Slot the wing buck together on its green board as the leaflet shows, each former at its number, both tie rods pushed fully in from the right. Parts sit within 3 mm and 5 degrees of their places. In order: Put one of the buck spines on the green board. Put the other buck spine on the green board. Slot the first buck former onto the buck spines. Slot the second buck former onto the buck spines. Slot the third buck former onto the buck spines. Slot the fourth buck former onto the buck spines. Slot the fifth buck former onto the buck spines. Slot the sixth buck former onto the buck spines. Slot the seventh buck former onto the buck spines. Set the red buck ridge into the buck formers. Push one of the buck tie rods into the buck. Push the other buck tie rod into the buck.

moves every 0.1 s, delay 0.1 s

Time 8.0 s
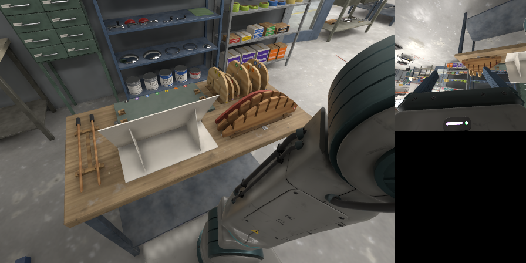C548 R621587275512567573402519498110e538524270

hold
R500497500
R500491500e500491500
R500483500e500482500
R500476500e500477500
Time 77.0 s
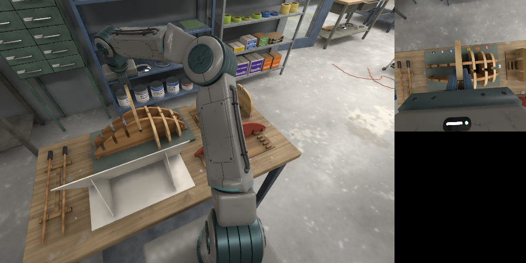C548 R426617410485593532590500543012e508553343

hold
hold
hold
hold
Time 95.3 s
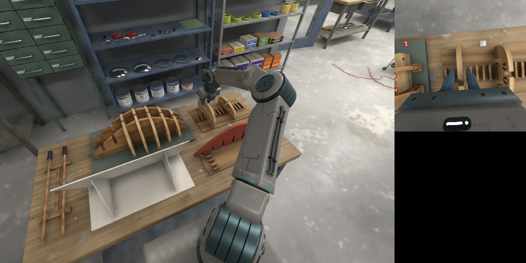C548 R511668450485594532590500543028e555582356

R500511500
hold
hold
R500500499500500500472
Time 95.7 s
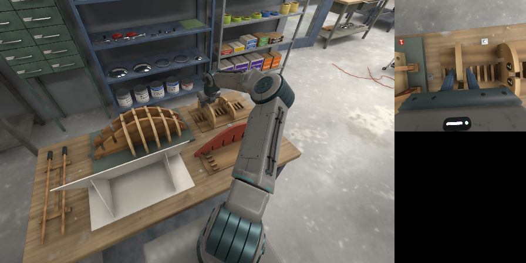C548 R511670450485594532590500543028e555583357

R500500500
hold
hold
hold
hold
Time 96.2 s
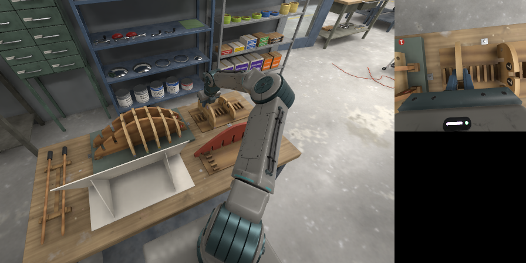C548 R511670450485594532590500543011e555583357

R500498500
R500491500
R500480500
R500466500e502487493
R500456500e502484492
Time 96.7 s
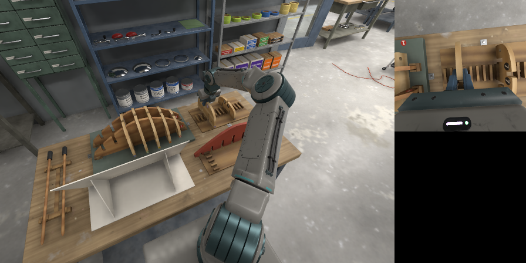C548 R511665450485594532590500543011e555580355

R500448500e499480490
R497444499e495478490
R490444496e492477490
R482447493e488477491
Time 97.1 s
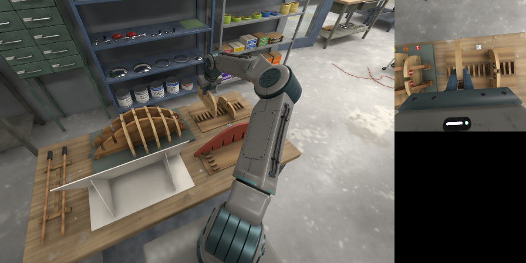C548 R510644450485594532590500543011e553571351

R470457489e483478492
R458467484e480480494
R451479481
R449486480
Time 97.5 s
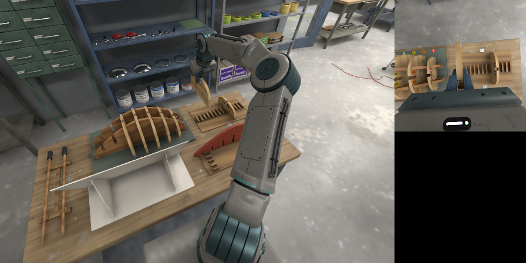C548 R497627444485594532590500543011e545562348

R448492479
R447494477e476489498
R447496476e476491498
R448497476e475492498
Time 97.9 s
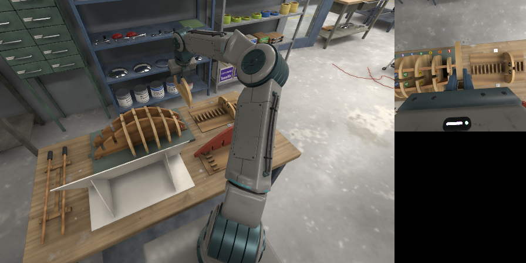C548 R475624435485594532590500543011e535557347

R449500475e473493498
R448501474e472495498
R448501474e471496499
R449502474e470498499
